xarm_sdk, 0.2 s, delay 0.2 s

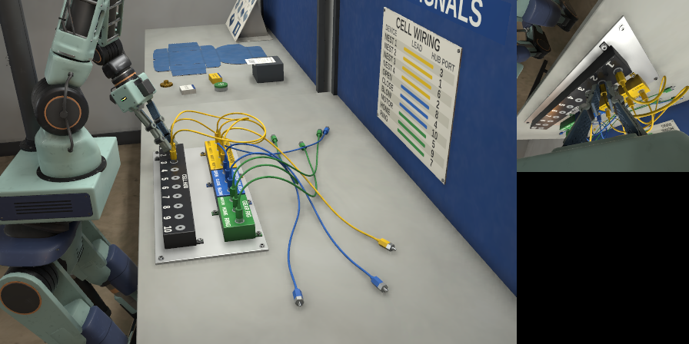R 214 226 75, 48 -18 -86, 39 92 2, 15. Base. Camera 414 -1180 687, 2 89 -45, 100 -4 -3
arm.set_servo_cartesian([213.6, 225.8, 74.9, 178.5, 31.1, 156.6])
arm.set_gripper_position(95)
base.move(0.0, 0.0, 0.0)

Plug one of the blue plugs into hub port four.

arm.set_servo_cartesian([211.7, 226.6, 79.5, 178.5, 31.3, 156.6])
arm.set_gripper_position(170)
base.move(-0.1, 0.0, 0.0)
